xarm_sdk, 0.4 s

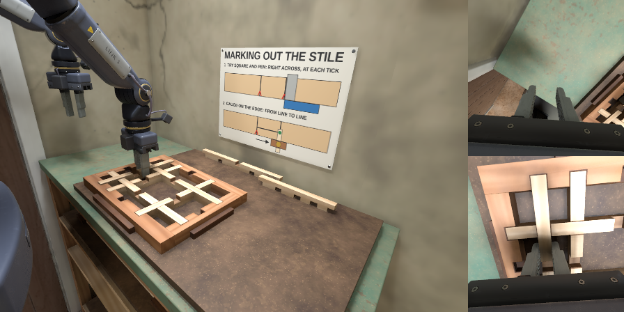R 455 33 42, 1 0 -100, 0 -100 0, 17. L 391 300 175, 0 0 -100, 51 -86 0, 32. Base. Camera 148 -560 341, 72 60 -36, 65 -76 5
right.set_servo_cartesian([455.0, 33.0, 42.2, 180.0, -0.6, 0.1])
right.set_gripper_position(134)
left.set_servo_cartesian([390.6, 299.6, 174.8, -180.0, -0.1, 30.6])
left.set_gripper_position(246)
base.move(0.0, 0.0, 0.0)

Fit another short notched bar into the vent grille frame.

right.set_servo_cartesian([454.9, 32.9, 34.6, 179.9, -0.4, 0.1])
right.set_gripper_position(250)
left.set_servo_cartesian([390.6, 299.7, 174.8, -179.9, -0.2, 30.6])
base.move(0.2, -0.1, 0.0)
